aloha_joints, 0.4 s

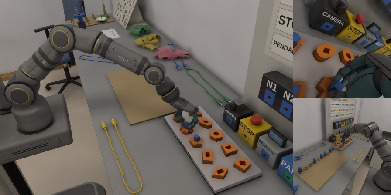R joints 11 43 -23 78 2 27 20, 573 -287 55, -2 -2 -100, 70 -71 0, 13, tips 13 27 104, 20 53 105, 5 53 105. Torso joints 525. Base. Camera 247 -883 635, 25 79 -56, 93 -35 -7
[0.191, 0.748, -0.404, 1.361, 0.040, 0.471, 0.345, 0.17, 0.013, 0.027, 0.104, 0.020, 0.053, 0.105, 0.005, 0.053, 0.105, 0.525, 0.000, 0.000, 0.000]

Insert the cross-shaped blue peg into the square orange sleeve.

[0.138, 0.601, -0.345, 1.465, 0.017, 0.482, 0.250, 0.30, 0.012, 0.022, 0.104, 0.020, 0.058, 0.105, 0.005, 0.058, 0.105, 0.525, 0.000, 0.000, 0.000]
